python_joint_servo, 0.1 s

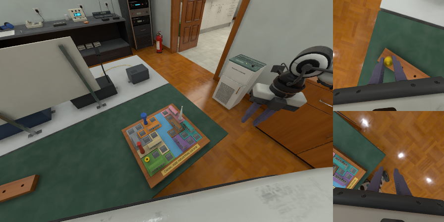R joints 111 87 -111 119 -89 90 -116, 349 -410 948, 0 0 -100, -54 -84 0, 34. L joints 96 108 -112 83 -97 61 -151, 264 732 854, 15 19 -97, 78 -63 0, 25. Torso joints 379. Base. Camera 145 -13 1343, 62 -11 -77, -17 -99 0
right.servo_j([1.940, 1.524, -1.940, 2.080, -1.558, 1.564, -2.022])
right.gripper.move(0.034)
left.servo_j([1.674, 1.888, -1.948, 1.444, -1.695, 1.070, -2.640])
left.gripper.move(0.025)
torso.move(0.379)
base.move(0.000, 0.000, 0.000)

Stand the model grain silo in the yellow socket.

right.servo_j([1.940, 1.524, -1.941, 2.080, -1.559, 1.563, -2.022])
left.servo_j([1.715, 1.923, -1.837, 1.505, -1.737, 1.220, -2.628])
left.gripper.move(0.000)
base.move(0.000, 0.000, 0.001)
